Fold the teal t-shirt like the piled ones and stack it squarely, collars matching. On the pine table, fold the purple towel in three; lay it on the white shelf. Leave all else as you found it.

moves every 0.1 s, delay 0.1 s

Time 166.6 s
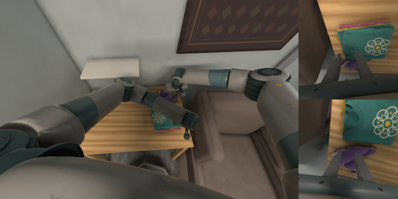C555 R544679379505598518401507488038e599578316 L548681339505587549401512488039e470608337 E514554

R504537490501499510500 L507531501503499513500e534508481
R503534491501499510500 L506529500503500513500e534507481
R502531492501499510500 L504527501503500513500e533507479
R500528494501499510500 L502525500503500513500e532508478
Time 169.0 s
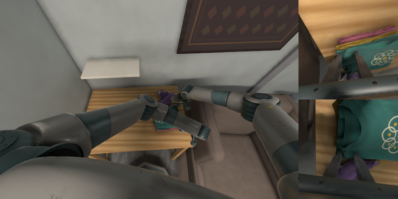C554 R548707376484597519402486487038e604597307 L554706341479582554402485486038e493616320 E514554

hold
hold
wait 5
R502499499 L500499499
R501494499 L500494500
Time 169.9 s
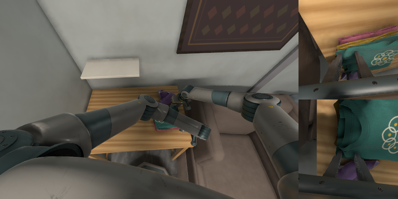C555 R548706376484597519402486487038e605597307 L555705341479582554402485486038e493616320 E514554

R500488499 L499489500e500492507
R498482499500500500509 L498483499
R496475502501500499500 L492476498499500498500
R495470506502501498514 L484472497498500495500
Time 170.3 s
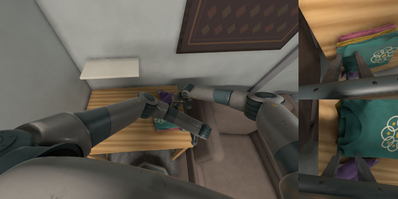C555 R547702376484597519402486487047e605594306 L553701340480582553402485486039e490614322 E514554

R495464513503501496500 L473468497497500493500
R495462518502501496508 L465466497497500493500
R495462521502501496500 L459468496497499493500e451488532
R495466521502501496504 L457471496497499493500
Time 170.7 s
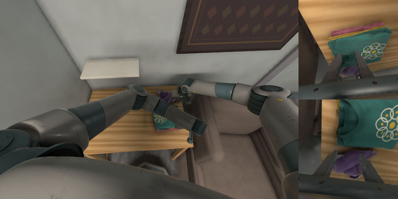C555 R547690381488597522401491488065e606586310 L544690339487585551401493487039e477610333 E514554

R495471520502501497500 L456477496497498494500
R495476519501501498504 L457482495498498496500
R495479518501501498500 L456486495498497497500e457495513
R495481517500501498503 L456488495498497497500e457495511
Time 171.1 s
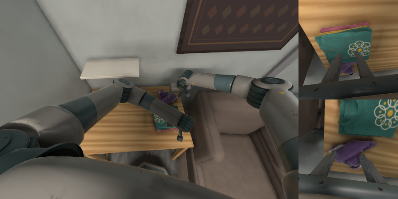C555 R545682388491597523401494489073e602581313 L530684337492587548401499485039e460608339 E514554

R495482517500502498500 L455489496498497497500e455494510
R496484517500502498504 L454490495498497497500e453495508
R495485517 L453490495498497497500e452494507
R495485517501501498503 L451491495498497497500
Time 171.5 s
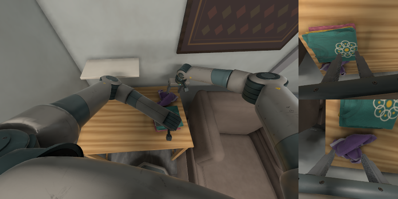C555 R544676394494597523401496491080e597579316 L515680336494589546402502482039e445607342 E514554

R495486517501501498500 L450492495498498497500
R495488516501501498504 L449493495498498497500
R496490516500501498500 L448494495498497497500e444491498
R495492516500501498503 L447496494498497497500e442488496
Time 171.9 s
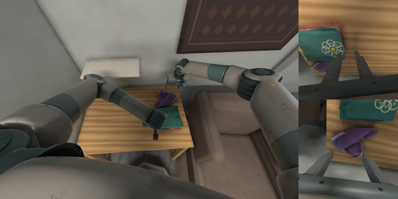C555 R542672400496597524400498492087e592577319 L498678335496590543402506479039e426605342 E514554

R496493516500502498500 L445497495498497497500e440486493
R495495515 L447497495498498498500e440486489
R497497510501501499500 L462498496e457490491
L480499496499499499500e477493495
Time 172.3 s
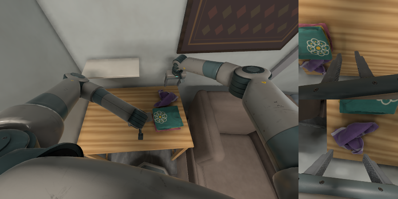C555 R541671405498597523400500493090e587577321 L483677334498591542403508477039e411601340 E514554

Le493498498
R502499499
hold
L500499499
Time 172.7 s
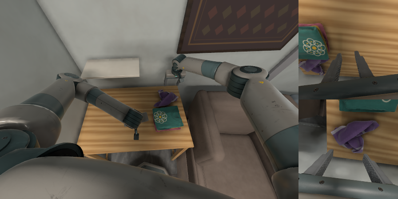C555 R541671406498597524400500493090e585577321 L480677333498591541403509476039e405600339 E514554

hold
hold
R500498498
hold
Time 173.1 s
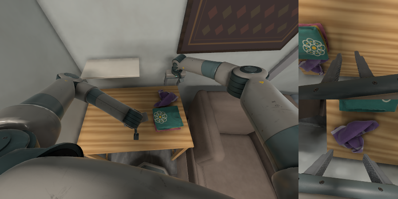C555 R541671406498597524400500493090e585577321 L479677333498591541403509476039e405600339 E514554

hold
R503498496499502502497 L508500511498496499500
R505497494498505504500 L514501524496491498500
R507497492498508506496 L519502533494488497500e510491508
R509497491497509507494 L521503535493487497503e512491509
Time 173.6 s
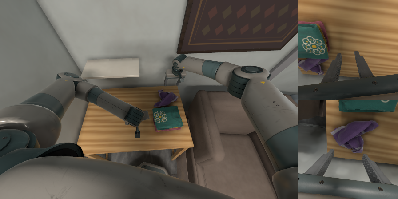C555 R542670405497597523400497496084e588577321 L482678338497592538405509470039e407599340 E514554

R511496490497510508500 L521504535493487497500e513493508
R511495489496511509496 L521506534493487497500e514496507
R511495488496512509500 L520507532493487496500e514498506
R511495487495513510496 L519508532493487496500
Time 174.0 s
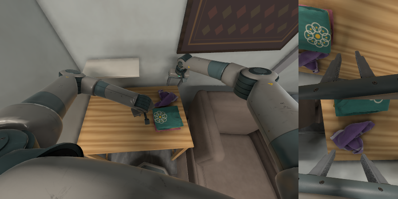C555 R545669402490597520401488509077e594577318 L489680350495595530411509455042e411597342 E514554

R512495487495513510500 L518509531493487496500
R512495487495514511495 L519510530493487496500
R513495487495514511500 L518511529493487497500
R513494487495514511496 L518512528493487497500
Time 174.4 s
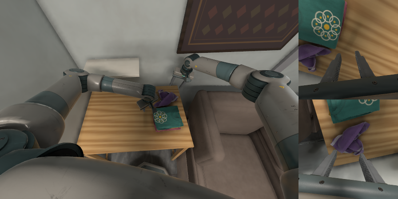C555 R549668398482597517406478525068e602578314 L495683361495598520419508441042e417598343 E514554

R513494487495514511500 L518513527495488496500e521505502
R512495487495514511495 L517514526497489496500
R512495486495514511500 L516516525498489496500
R511495487495514511497 L516519524498489496500
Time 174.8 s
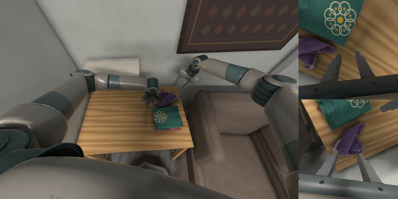C555 R553667395472595515415468541059e610580310 L500688370496599513429507430042e423600344 E514554

R511495488496513510500 L516521524498490495500
R511496489496512510497 L515523523498490495500
R509496489496511509500 L515525522498490495500
R509496490496510508497 L515527521498490496500
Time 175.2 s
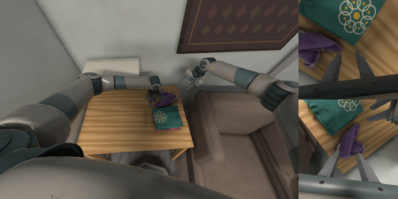C555 R557666391463592515426461555053e616582305 L506695379500600510438508422042e430605342 E514554

R508495491497509507500 L514528521498490496500
R507496492497508506500 L513527518499490496500e531511495
L509520512500493497500
hold
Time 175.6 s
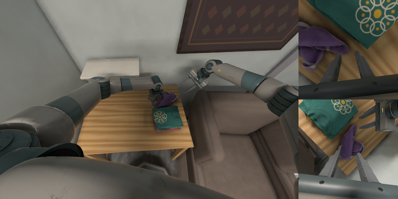C555 R559665389458589516436458564050e621583301 L510705386503600507448508415042e439609341 E514554

R499498498500501501500
hold
hold
hold
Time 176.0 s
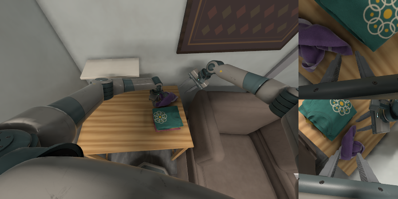C555 R559664388457589516437457565050e621583301 L511707387504600508450509414042e440609341 E514554

R500499499 L499504500
L499509500500499500497
L499514500
L499517500500498500500
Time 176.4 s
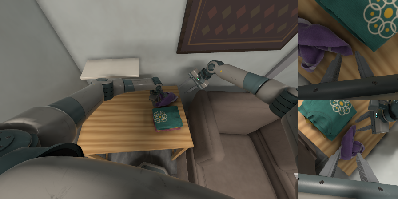C555 R560665388457589516437457565050e621583301 L511709387504600508450509414039e441610340 E514554

L499519500500498500500
L498520501500498500500
L498518501
L499515501
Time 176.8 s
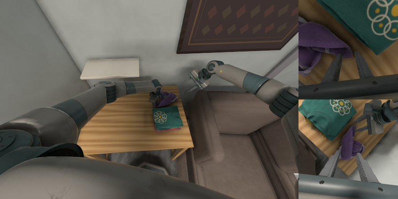C555 R560665388457589516437457565050e621583301 L511716388504600507452508413039e445613338 E514554

L499510500500499500500
hold
hold
hold
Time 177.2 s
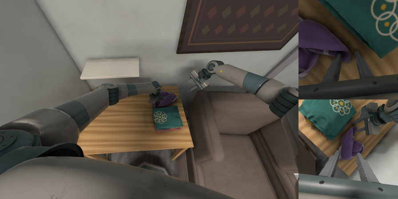C555 R560664388457589516437457565050e621583301 L511718388504600508453509412039e446615337 E514554

hold
L499501500500500500494
L500501501500500500489
L500502501
